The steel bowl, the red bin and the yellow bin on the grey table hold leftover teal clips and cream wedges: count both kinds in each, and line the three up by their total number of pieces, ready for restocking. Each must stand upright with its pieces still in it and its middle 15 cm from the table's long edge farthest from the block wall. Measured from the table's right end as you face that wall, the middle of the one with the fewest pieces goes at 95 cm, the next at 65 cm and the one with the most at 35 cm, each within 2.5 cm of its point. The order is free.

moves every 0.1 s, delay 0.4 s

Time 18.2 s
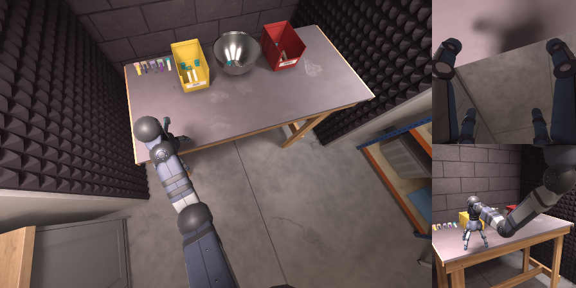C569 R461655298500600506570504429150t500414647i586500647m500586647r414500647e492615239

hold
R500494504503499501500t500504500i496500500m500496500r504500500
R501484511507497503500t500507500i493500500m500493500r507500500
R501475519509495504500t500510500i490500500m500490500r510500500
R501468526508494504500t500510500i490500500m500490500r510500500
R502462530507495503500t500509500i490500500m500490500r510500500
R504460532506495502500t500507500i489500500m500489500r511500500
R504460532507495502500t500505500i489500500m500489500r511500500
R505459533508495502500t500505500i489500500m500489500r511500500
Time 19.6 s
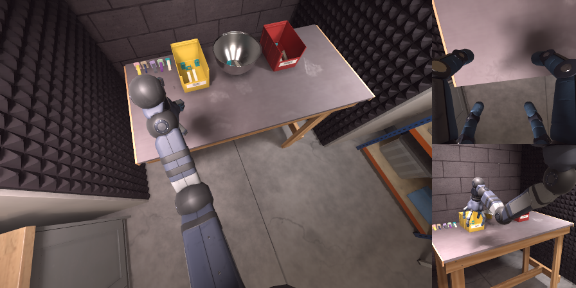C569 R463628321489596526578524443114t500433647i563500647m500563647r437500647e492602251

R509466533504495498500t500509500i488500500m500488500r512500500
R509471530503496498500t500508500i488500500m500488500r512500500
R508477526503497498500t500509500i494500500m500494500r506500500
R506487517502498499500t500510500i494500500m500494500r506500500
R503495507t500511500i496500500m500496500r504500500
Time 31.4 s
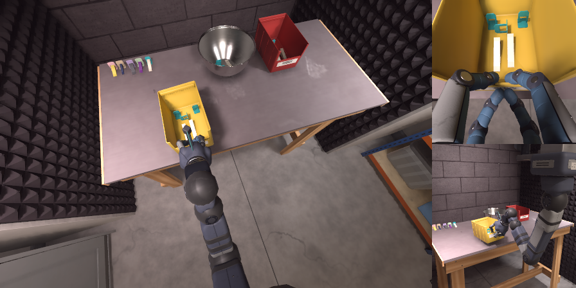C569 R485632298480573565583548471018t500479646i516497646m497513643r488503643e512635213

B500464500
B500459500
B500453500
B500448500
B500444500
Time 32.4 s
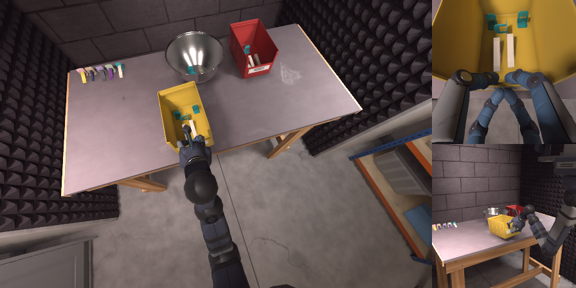C569 R485632298480574565583548471018t500479646i516497646m497513643r488503643e509635213

B500428500
B500427500
B500427500
B500427500
B500428500
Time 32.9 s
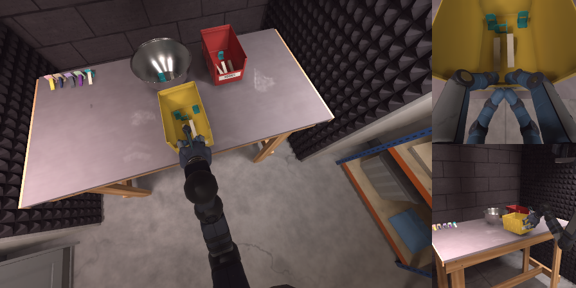C569 R486632298480574565583548471018t500479646i516497646m497513643r488503643e508635212

B500430500
B500432500
B500435500
B500438500
B500442500
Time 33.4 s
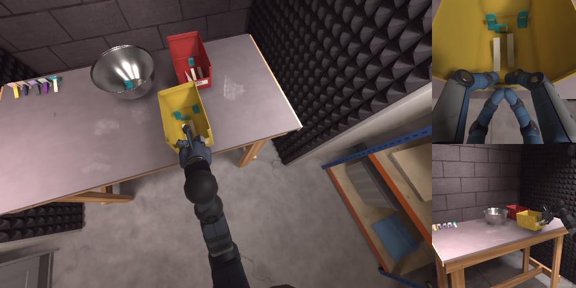C569 R486632298480574565583548471018t500479646i516497646m497513643r488503643e508635212

B500446500
Ri487505493r509496496 B500451500
B500456500
B500461500
Ri487503493 B500467500
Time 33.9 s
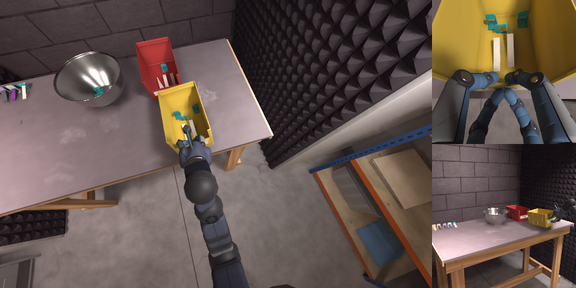C569 R486632298480574565583548471018t500479646i516497646m497513643r488503643e509635213

B500473500
B500479500
B500485500
B500492500
hold
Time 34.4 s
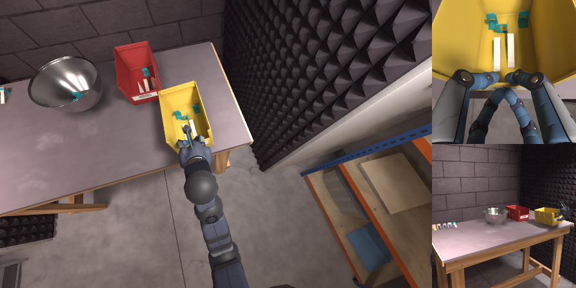C569 R486632298480574565583548471018t500479646i516497646m497513643r488503643e512635214

hold
hold
hold
R498509507
R496518512
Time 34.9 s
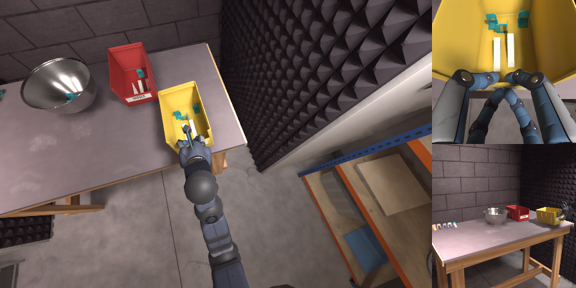C569 R486632298480574565583548471018t500479646i516497646m497513643r488503643e512635214

R497519509
R499517503
R500514500i487501493r510497495
R500514500499500500500t500506498i490501495m502494498r507499497
R500515500t500503499i496501499m500499500r502500500
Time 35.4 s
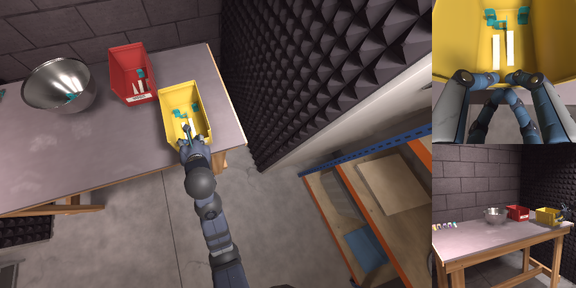C569 R484637301480573565583548471016t500480645i515498646m497512643r488503643e512635213

R500514499t500501499i500502500m499502501r498501501
Rt500501499i501503500m499503501
R501509498i501503500r498500501
Rt500501499i501503499m499502500r498500500
Rt500499499i503503500m499503500r496500501
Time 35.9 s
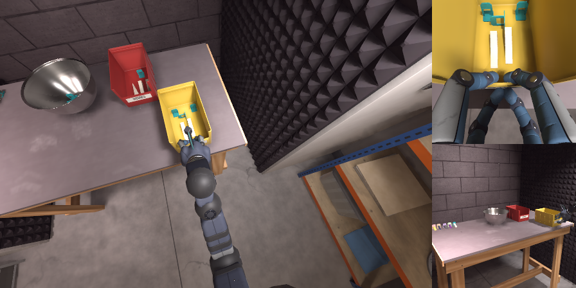C569 R484641302479573565582549471017t500477646i515495646m498510642r489502642e513636210

Rt500495500i510504500m500510502r488499502
Rt500489501i518504501m502516503r480498503
Rt500488501i518504500m503515503r484498502
R501500500t500489501i509501501m502511502r490498502
R500498500t500497500m501506501
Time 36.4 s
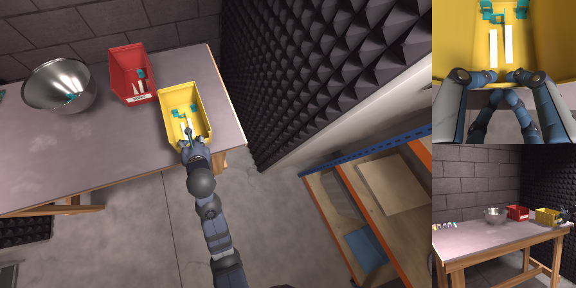C569 R484643302480573565582549471024t500475645i518497646m497515643r485503643e513636209

R500493500t500503501i498499501
R501486499t500505500
R501479497t500504500m501501500
R501472495
R502469494
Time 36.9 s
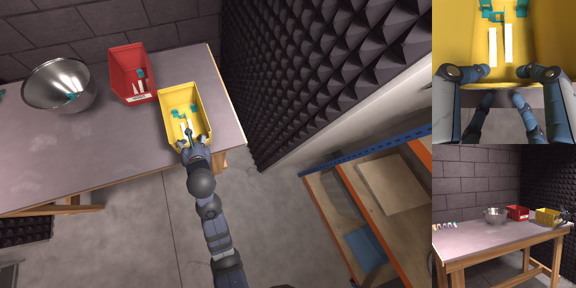C569 R484643302480574565582548471054t500462646i534501647m499531646r467500647e513636209

R502469495
R500473502498500499500
R495480517496500498500
R490485531494500498500
R487486540492500498500
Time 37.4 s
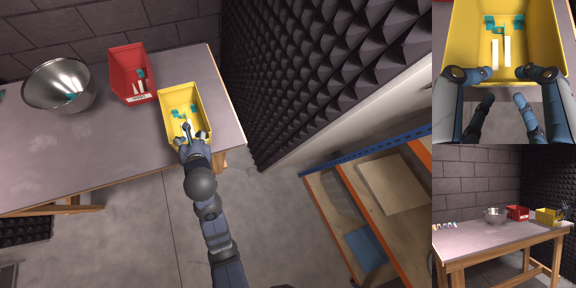C569 R485631300480573565582549471050t500466647i533500647m500532646r467500647e511634215

R486485545492500497500
R486485547492500497500
R486485547492500498500
R486484548492500498500
R486485547492500498500
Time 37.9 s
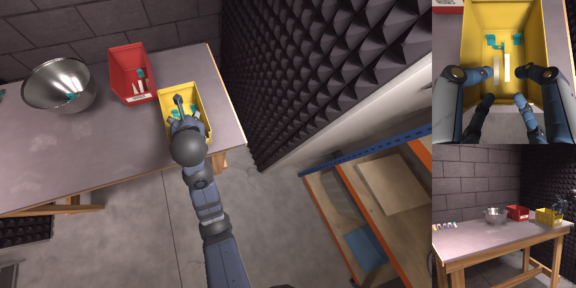C569 R482621310482579558584543467050t500466647i533500647m500533646r467500647e505624234

R487486545492500498500
R489488538494500498500
R491491528496500498500
R495495517498500499500
R498498508
